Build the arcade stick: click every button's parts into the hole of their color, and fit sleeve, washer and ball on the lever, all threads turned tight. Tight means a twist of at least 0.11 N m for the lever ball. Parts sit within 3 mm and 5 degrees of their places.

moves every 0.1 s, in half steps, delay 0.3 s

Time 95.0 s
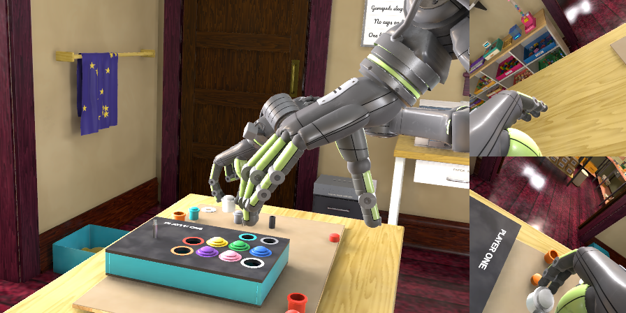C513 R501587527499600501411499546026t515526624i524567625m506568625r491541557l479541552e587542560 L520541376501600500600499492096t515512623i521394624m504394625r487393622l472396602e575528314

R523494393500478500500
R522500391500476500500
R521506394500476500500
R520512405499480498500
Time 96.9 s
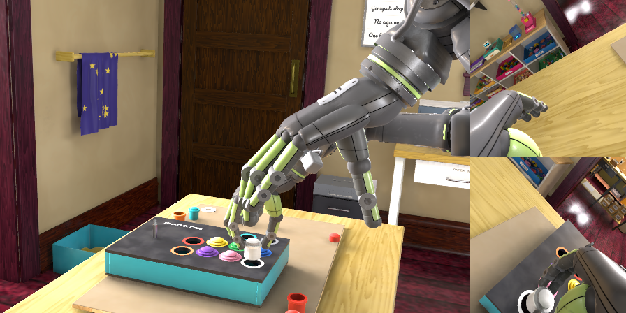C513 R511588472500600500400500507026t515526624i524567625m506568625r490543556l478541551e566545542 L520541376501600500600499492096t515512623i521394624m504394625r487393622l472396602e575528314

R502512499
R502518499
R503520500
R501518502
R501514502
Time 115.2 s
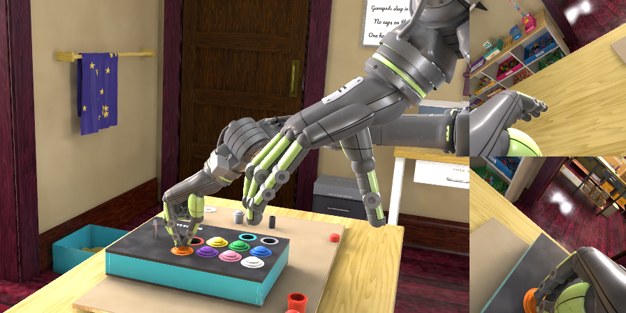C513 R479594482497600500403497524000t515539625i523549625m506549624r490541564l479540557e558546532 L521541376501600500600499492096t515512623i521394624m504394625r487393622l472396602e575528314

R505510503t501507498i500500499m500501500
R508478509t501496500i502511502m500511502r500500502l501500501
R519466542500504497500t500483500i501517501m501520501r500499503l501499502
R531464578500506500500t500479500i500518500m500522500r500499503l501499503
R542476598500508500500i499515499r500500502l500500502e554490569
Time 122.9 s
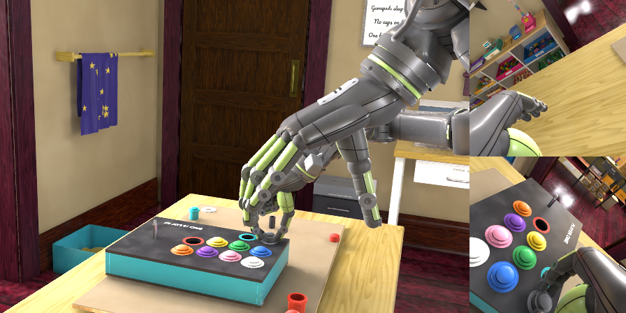C513 R520595499500600500403500524021t516526624i524561625m507562625r490543556l478541551e586545559 L520541376501600500600499492096t515512623i521394624m504394625r487393622l472396602e575528314

R503484500m500502499
Ri500501500
R502496499t500502500i500504500m500502500r500498503l500499502
Rl501498506
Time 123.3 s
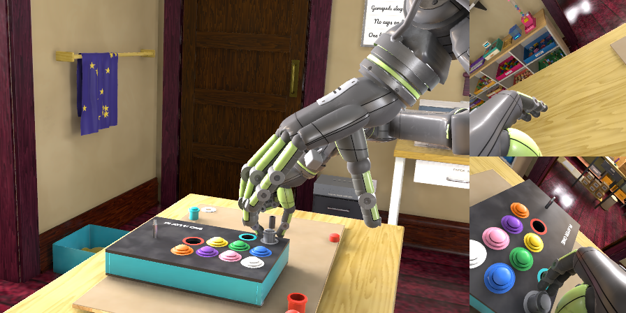C513 R520592500500600500403500524026t515523624i523564626m507565625r490543556l478541551e586545559 L520541376501600500600499492096t515512623i521394624m504394625r487393622l472396602e575528314

Rm500502500r500498507
Rr500500504l500499502
Rr500500502l500500502
R502498499r500500502
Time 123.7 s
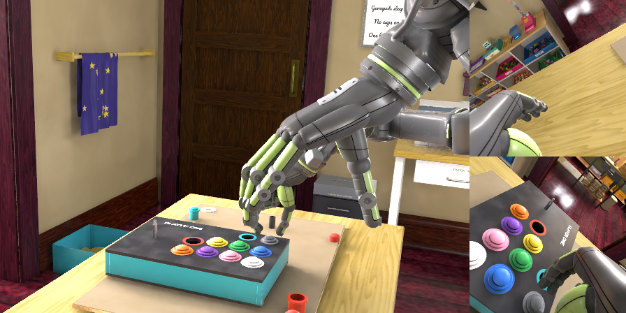C513 R520592499500600500403500524027t515525624i523568626m507567625r490541559l479540555e586544559 L520541376501600500600499492096t515512623i521394624m504394625r487393622l472396602e575528314

hold
Rr500500502l500500502
Rr500500502
hold
R504500499t500505500i500494499m500496500r500499501
R507500499
R508500501t500505500i500495500m500496500
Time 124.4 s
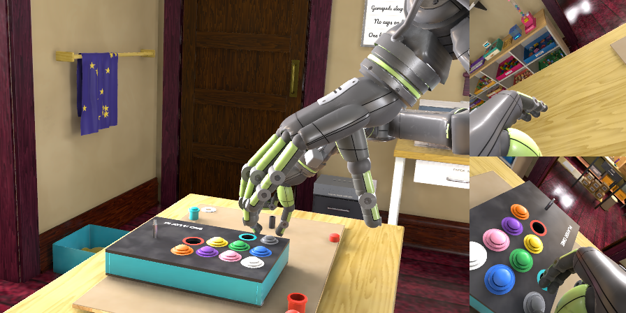C513 R520592499500600500403500524028t515525624i523568626m507568625r490541565l478539559e586545559 L520541376501600500600499492096t515512623i521394624m504394625r487393622l472396602e575528314

Rt499504500i500496500m500496500
R503500500t499504500i500496500m500496500
Rt500504500i500495500m500495500
R502502499t500504500i500496500m500495500
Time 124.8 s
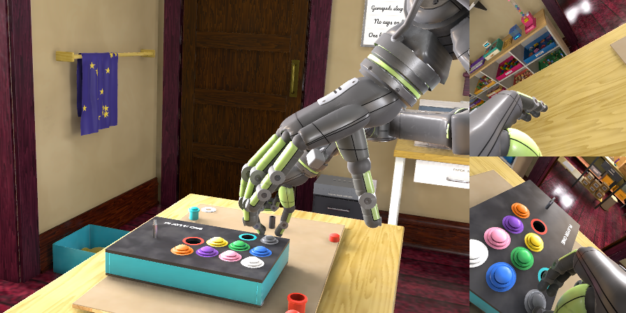C513 R521592499500600500403500524017t516531624i523562625m507563625r490540566l478539560e586545559 L520541376501600500600499492096t515512623i521394624m504394625r487393622l472396602e575528314

R502508499t500504500i500495500m500495500
R501516502t500504500i500495500m500495500
R504526502t500505500i500495500m500496501
R506536501t500506500i500496500m500497501
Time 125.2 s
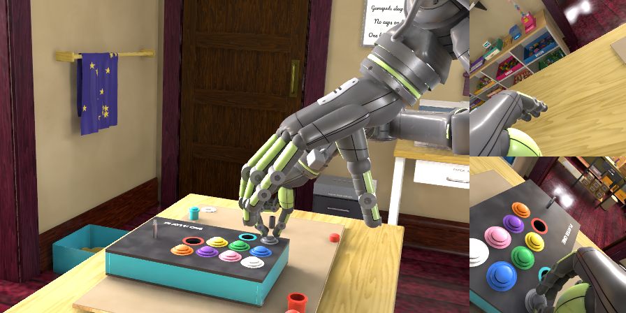C513 R521593499500600500403500524006t515535624i523556625m507557625r490540566l478539560e586545559 L520541376501600500600499492096t515512623i521394624m504394625r487393622l472396602e575528314

R507544502t500508499m500497501
R507548502t501509498i499496499m500498500
R507550502t501515495i499494498m499495499r500500498l501500498
Rt502520493i498492497m499493498r500500497
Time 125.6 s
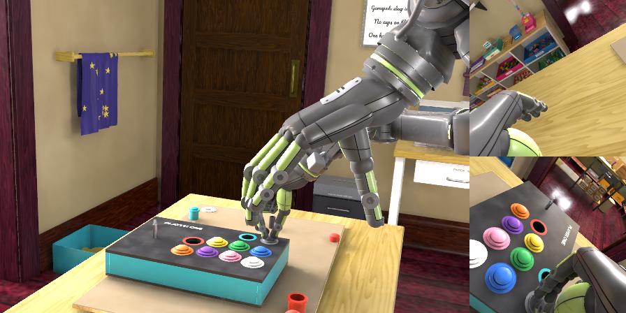C513 R520594499497600500403497524001t515536626i524551626m507553624r490540566l478539560e587546559 L521541376501600500600499492096t515512623i521394624m504394625r487393622l472396602e575528314

Rt502519493i498494497r500500497l501500497
Rr500500497
R507528502t502515495i499497499m500495499e500500500
R507492502t502502498i501507501m500505501r500500501l500500501e500484503
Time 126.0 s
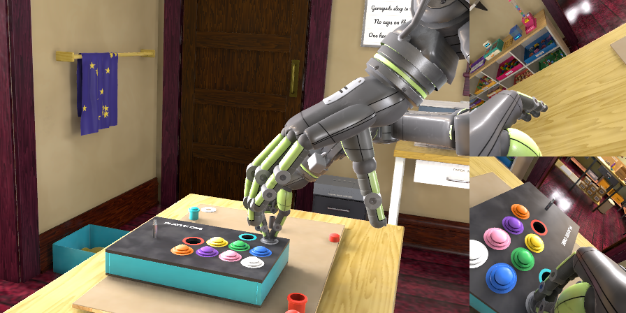C513 R520594499497600500403497524000t514538625i523549625m506554624r490540564l479539558e587546559 L521541375501600500600499492096t515512623i521394624m504394625r487393622l472396602e575528314

R521472519499498496500t501487499i501516500m500515501r500500502
R544466550500494500500t500480501i501517500m500518501r500500502l500500502
R566478570500490500500i500517500r500500502l500500502
R574492574498486501500t500492500m500506500
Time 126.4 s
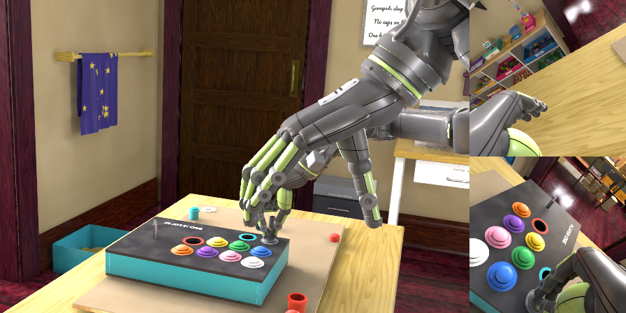C513 R521593499500600500403500524000t515541623i524553626m506556625r490540563l479539557e586544559 L520542376501600500600499492096t515512623i521394624m504394625r487393622l472396602e575528314

R571504571498486501500r500500502l500500501
R570512569500488500500
R569518568500488500500
R570524566500488500500
